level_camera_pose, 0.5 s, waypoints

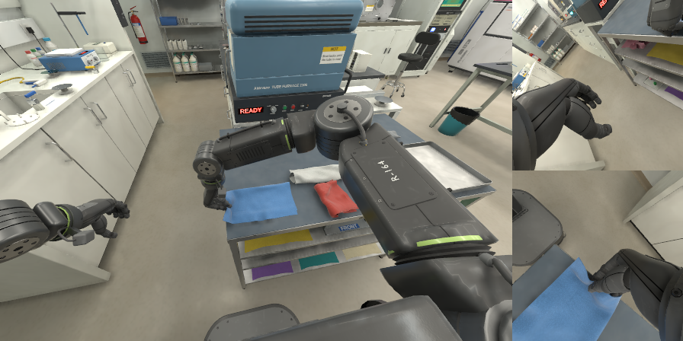R -94 479 298, 54 83 11, -82 55 -16, 0, tips 12 33 106, 17 44 106, 3 43 107, -11 38 103, -24 40 92. L -352 415 205, 0 100 0, 2 0 -100, 40, tips 12 -13 104, 17 -65 105, 3 -65 105, -11 -66 102, -23 -68 92. Base. Camera 506, 0 72 69, 100 0 0
R477620325554583511418555484000t500500500i500500500m500500500r500500500l500500500 L412604301500600500502500400040t500500500i500500500m500500500r500500500l500500500 B500500500

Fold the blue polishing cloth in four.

R480612325543590509412544482000t502520493i499489496m501494497 Lm500501500
